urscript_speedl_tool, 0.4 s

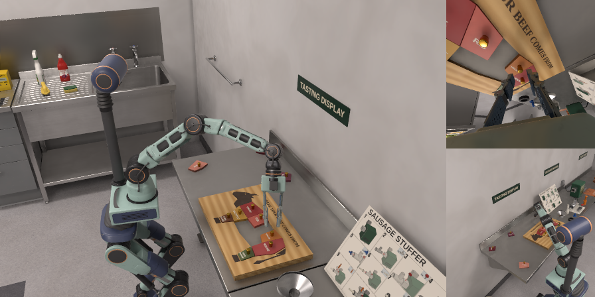R 173 1050 1210, -4 86 -50, 100 -1 -10, 34. Base. Camera 1142, -1 50 86, 100 2 0

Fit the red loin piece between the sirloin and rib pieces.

speedl(in_tool([0.088, -0.014, -0.102, -0.32, 0.00, -0.54]), a=5)
rq_move(192)
set_base([0.000, 0.000, 0.000])
